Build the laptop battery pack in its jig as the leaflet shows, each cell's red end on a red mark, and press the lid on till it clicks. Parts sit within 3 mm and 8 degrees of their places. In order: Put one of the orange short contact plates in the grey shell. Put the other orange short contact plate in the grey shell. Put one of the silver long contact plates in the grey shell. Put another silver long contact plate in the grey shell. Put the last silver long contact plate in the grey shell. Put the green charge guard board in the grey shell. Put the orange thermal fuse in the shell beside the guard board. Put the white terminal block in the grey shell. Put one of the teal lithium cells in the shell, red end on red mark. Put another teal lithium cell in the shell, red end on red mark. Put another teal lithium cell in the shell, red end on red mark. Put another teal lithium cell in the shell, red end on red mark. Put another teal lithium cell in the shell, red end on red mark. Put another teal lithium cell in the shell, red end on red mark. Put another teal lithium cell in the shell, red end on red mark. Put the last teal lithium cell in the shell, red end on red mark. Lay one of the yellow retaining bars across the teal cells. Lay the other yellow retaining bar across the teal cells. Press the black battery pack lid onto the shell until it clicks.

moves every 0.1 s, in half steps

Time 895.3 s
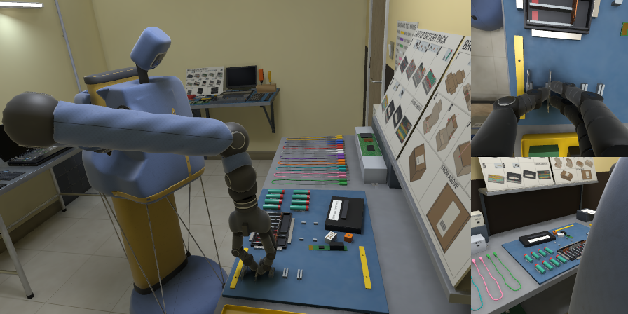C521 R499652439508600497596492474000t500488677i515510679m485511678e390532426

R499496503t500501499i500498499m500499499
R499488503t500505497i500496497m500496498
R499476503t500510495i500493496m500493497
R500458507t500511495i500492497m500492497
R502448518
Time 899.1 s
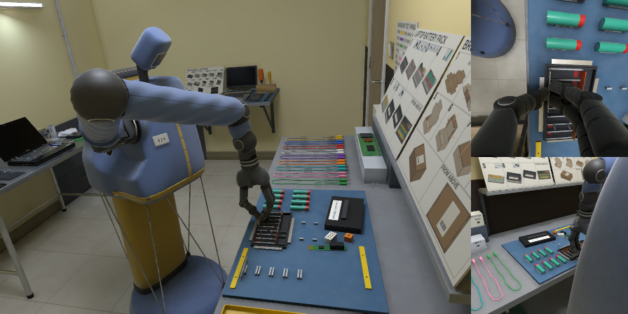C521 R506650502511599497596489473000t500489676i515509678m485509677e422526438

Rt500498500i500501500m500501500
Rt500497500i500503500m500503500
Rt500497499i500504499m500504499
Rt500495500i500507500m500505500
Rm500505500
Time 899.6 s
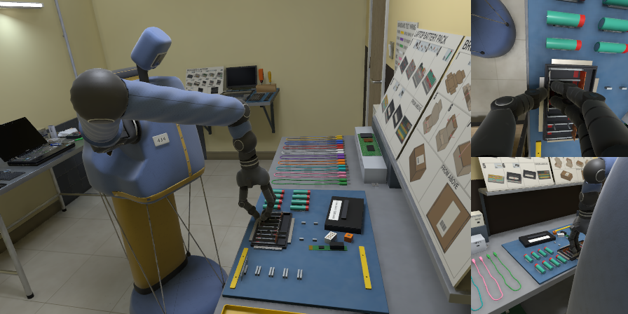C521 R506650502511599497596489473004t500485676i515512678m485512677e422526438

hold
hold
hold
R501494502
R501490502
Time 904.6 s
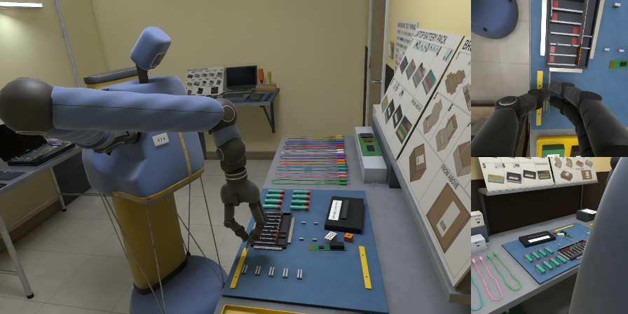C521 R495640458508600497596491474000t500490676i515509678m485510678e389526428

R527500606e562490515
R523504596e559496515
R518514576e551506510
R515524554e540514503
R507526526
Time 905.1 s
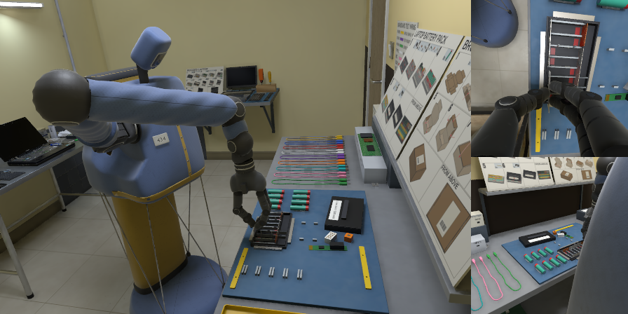C521 R501644481508600497596491474000t500490676i515509678m485510678e405524432

R501522509
R498512504
R499502503
hold
hold
hold
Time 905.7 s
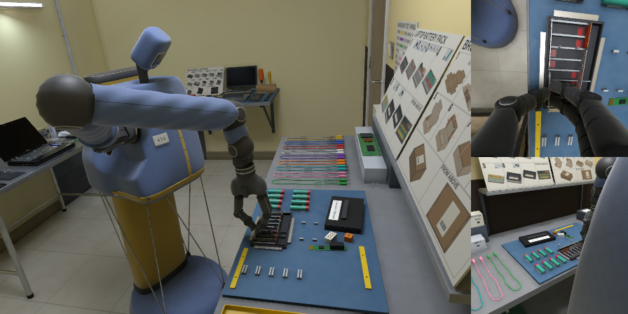C521 R501647482508600497596491474000t500490676i515509678m485510678e406526432

R498500501499502498500
R496502500500504496500
R497504502500504496500
R499504503
R499506503499502498500
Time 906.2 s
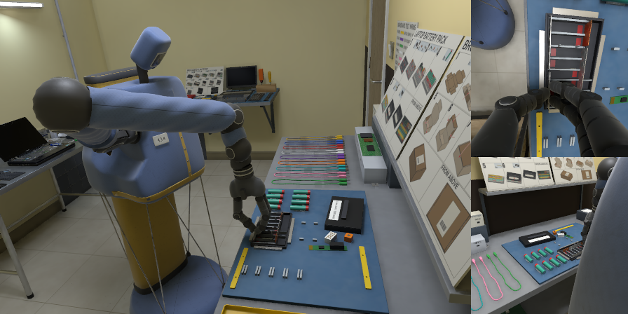C521 R501648481510599497595489472000t500490676i515509678m485510678e405527431

R499506503
hold
hold
hold
Rt500506498i500495498m500496498
Rt500500499i500499500m500499500
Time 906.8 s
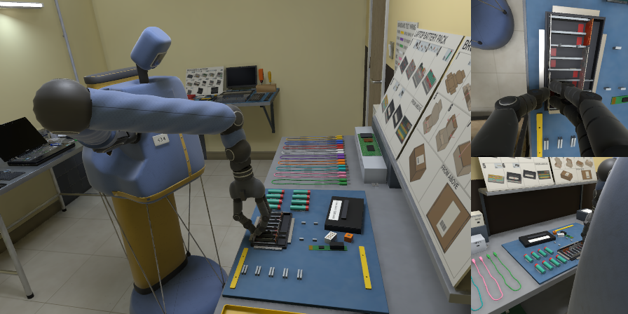C521 R501649481511599496595488471000t500489677i515509679m485510678e405528430

Rt500499500i500502500m500502500
Rt500497500i500503500m500503500
Rt500497500i500504500m500504500
R499498503t500494500i500507500m500506500
Rm500504500
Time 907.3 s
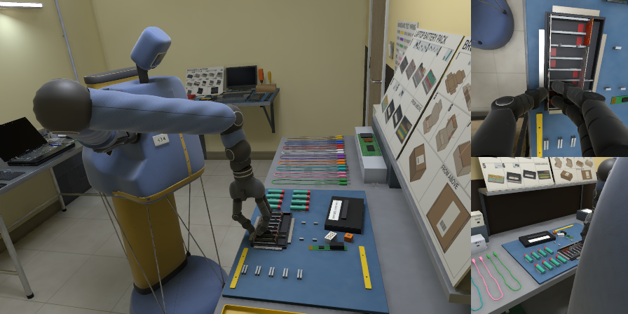C521 R501649481511599496595488471009t500484677i515515679m485515678e405528430

Ri500504499
hold
hold
R499494503
R499490503
R501482502500498500500
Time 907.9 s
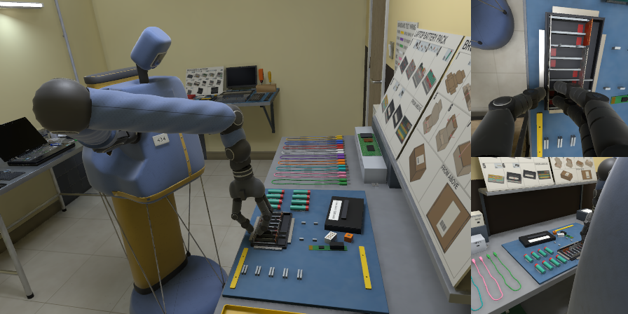C521 R501649481511599496595488471013t500482677i515517678m485517678e405528431

R503470501500496500500
R511464498500484500500e493480507
R523468492499462503500
R535478487499440503500e509476514
R541488486501424502500e514478515
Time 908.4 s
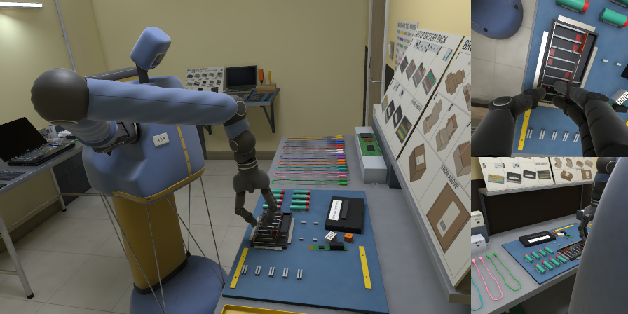C521 R504642480510599499599490492013t500482677i515517678m485517678e405522433

R542492485500416500500e519486512
R538496485498412501500e525492510
R535498485498412501500e530490514
R536496486500412500500e533488519
R535496487500412500500e538484523
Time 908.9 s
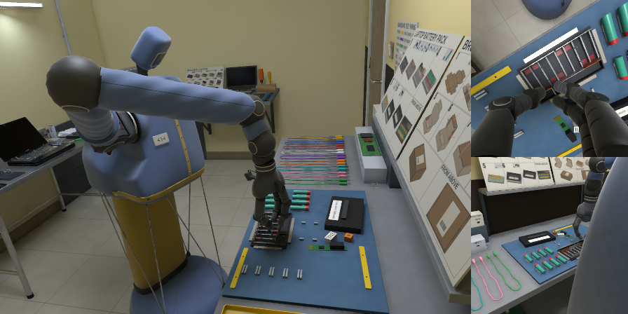C521 R516641475506600507569491572013t500482677i515517678m485517678e412517438

R533496489498412501500e542482525
R531496490497410499500e547482529
R531498490497410499500e548478534
R531498490497412499500e548476538
R531498490499410498500e549476540
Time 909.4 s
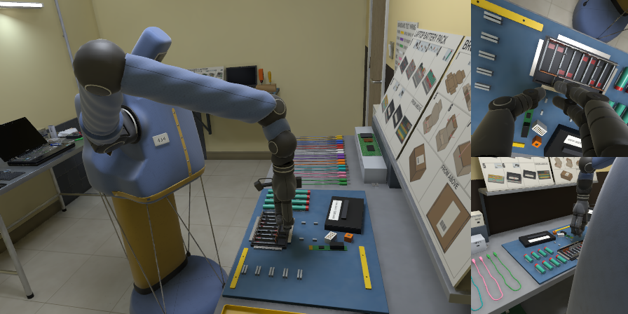C521 R525641471499600508491492599013t500482677i515517678m485517678e425511447

R531496490499408498500e550474544
R530496491498406497500e549472547
R530498491498406497500e550474549
R531496490498406497500
R531498490499404498500
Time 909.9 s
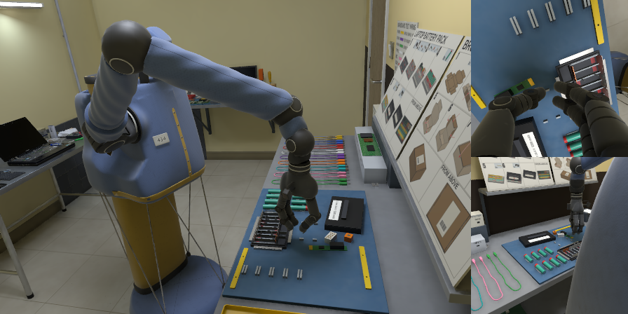C521 R533641468495600504417493556013t500482677i515517678m485517678e437502460

R533498489499402498500e546480554
R533498489500402496500e543478553
R535496487500402496500
R535496487501404497500e535496537
R536498486501406497500e528512518
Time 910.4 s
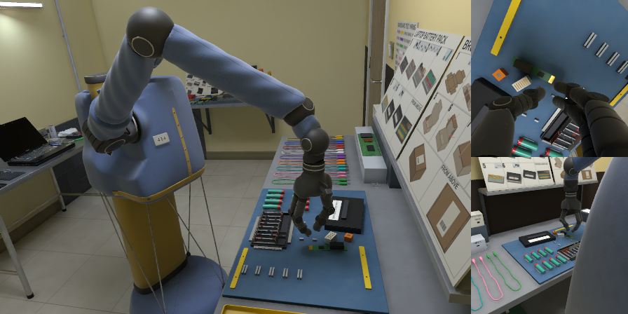C521 R543641464495600499406495467013t500482677i515517678m485517678e448497474

R536498486501408497500e525520506
R538498485502410496500e524522501
R539502487502416496500e526528500
R536504486502424499500e528532499
R535506487500436500500e528532499
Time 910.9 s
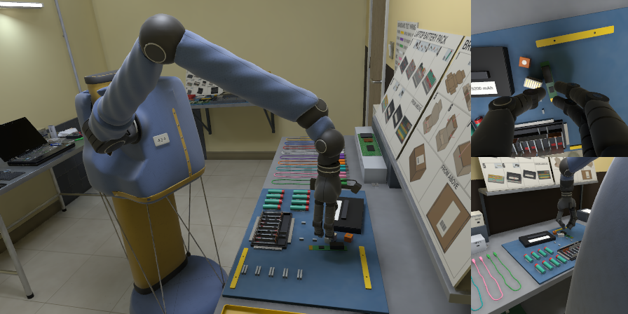C521 R554642459497600498460498408013t500482677i515517678m485517678e454502476

R527510490501454497500e524530497
R517514496499474498500e516530492
R509512499499488498500e511526488
Re509518492
R501500502500498500500
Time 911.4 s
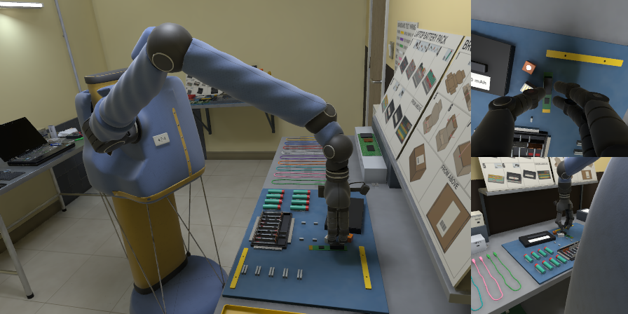C521 R558645457498600498483498401013t500482677i515517678m485517678e457506474

R499496503
hold
hold
R502506503500502500500e505520490
R503514505e505530482
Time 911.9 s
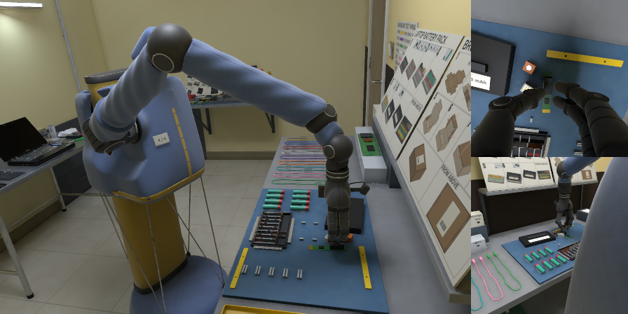C521 R558646457498600498483498401013t500482677i515517678m485517678e458507474

R502516503e504530481
R501512502499500498500t500505500i500496500m500496500e504526483
R500506504t500506500
R498500504i500496500m500495500
Rt500506500i500495500m500495500
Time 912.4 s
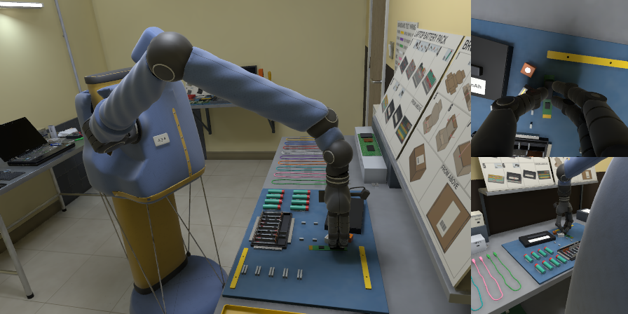C521 R559649457499600498483498401004t500487677i515514678m485513678e457511471

Rt500505500i500495500m500495500
Ri500495500m500495500
R499496503i500499500m500499500
R499488503t500504498i500498499m500497499e504510495
R499478503500502500500t500508496i500496497m500495497e500508493
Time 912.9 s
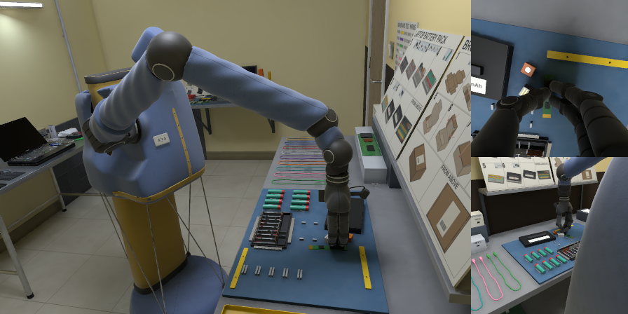C521 R559648457499600498483498402000t500491677i515510678m485509678e457511470

R498464504500508500500t500510495i500493497m500493497e496498498
R495454508500518500500
R488458519501542502500
R483472530501566502500
R481482533501580502500
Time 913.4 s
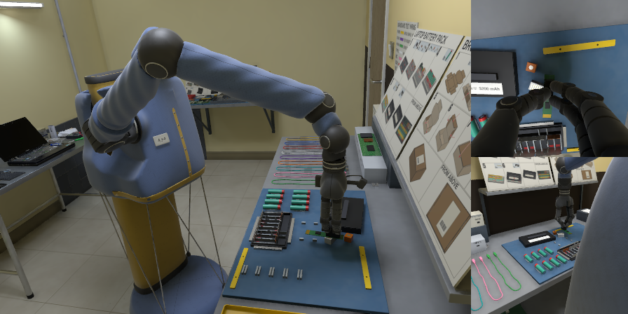C521 R556639461499600499453499412000t500491677i515510678m485510678e452509467

R478488533501588502500
R478492533501592502500
R480492532501594502500
R480496532501594502500
R482498531501592502500e487534468
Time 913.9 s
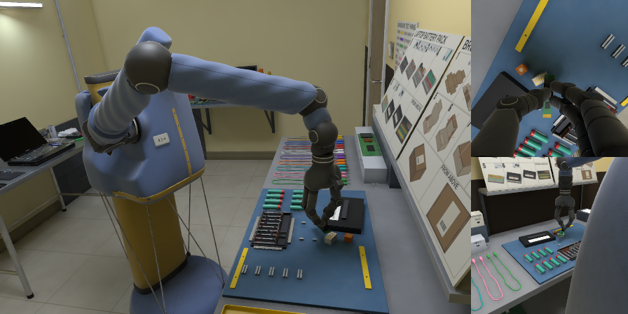C521 R551638469499600502402499480000t500491677i515510678m485510678e446516457

R482498528503590501500e486530471
R484496527502592499500
R484496527502592499500
R484498527502588499500
R483498525501586502500e489528479
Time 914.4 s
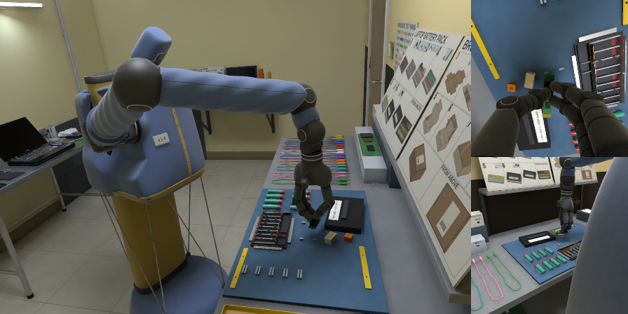C521 R546638475502600503416500554000t500491677i515510678m485510678e440524448

R484498527500588500500e491526482
R484496527500588500500e491526482
R483496525502586499500e492526484
R486498526502588499500e497524488
R484500527500588500500e499520491
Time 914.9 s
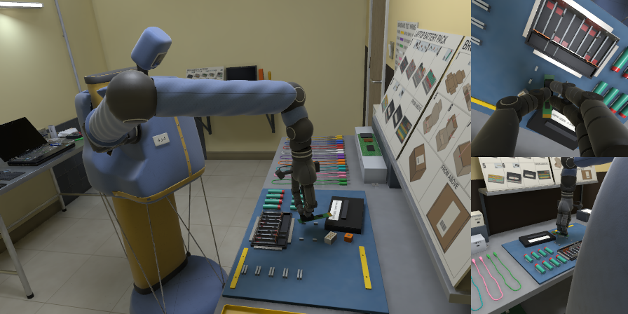C521 R542638482505600501492499600000t500491677i515510678m485510678e437530444

R484496527500588500500
R484496527500586500500
R482498528498586501500
R484500527498586501500e511500507
R485498529498582501500e509486511
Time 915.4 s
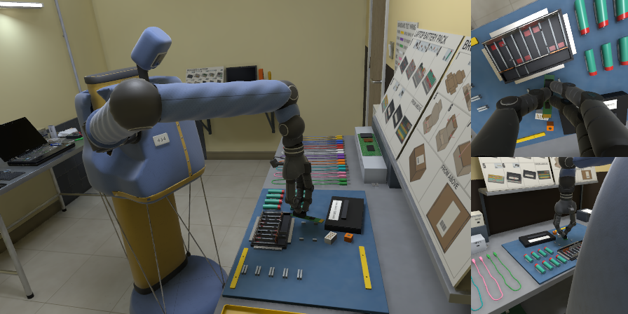C521 R537638489504600496568500573000t500491677i515510678m485510678e439533444

R483496530498580501500e510468520
R482498531498578501500e511476517
R482500531498578501500e512476519
R482504531498578501500e510450531
R480508532498574501500e511430543
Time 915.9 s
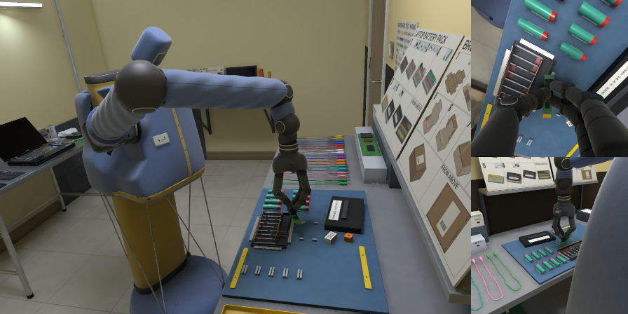C521 R532639496500600493600501507000t500491677i515510678m485510678e442523451

R482512531500558500500e508462528
R486516523500542500500e508504505
R490522511500522500500e507522493
R498520504e507518493
hold
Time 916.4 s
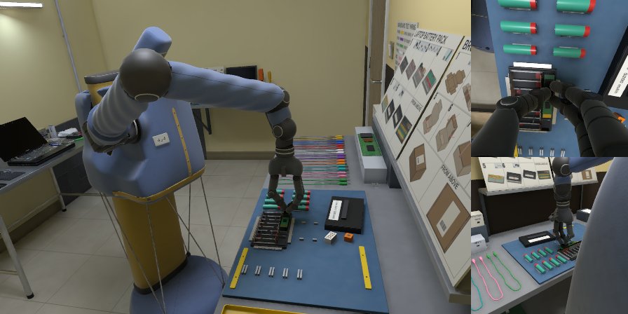C521 R529644501497600493597501474000t500491677i515510678m485510678e444519454

R500500504500500500500
hold
hold
hold
R497500502
R495504503499502498500
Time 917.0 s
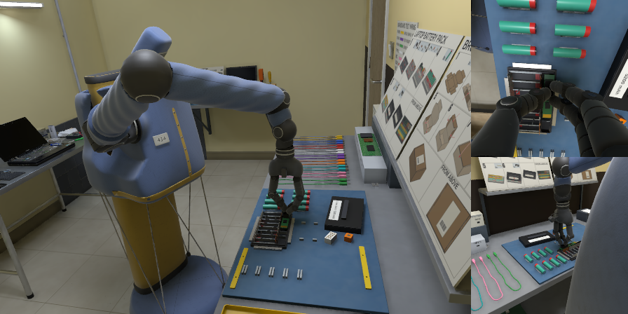C521 R529645501497600493597501474000t500491677i515510678m485510678e445520454

R495506503
R498506504
R500504504
R500502504
R500500504
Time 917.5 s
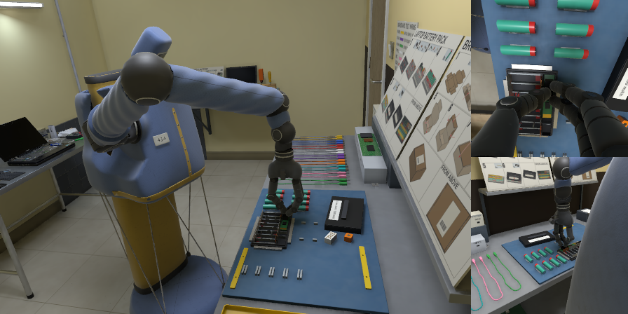C521 R529646501498600493596500473000t500491677i515510678m485510678e445521453

R500500504502500499500
R499502503504500500500
R497502499506500498500
R499502498508500497500
R498502501508500497500
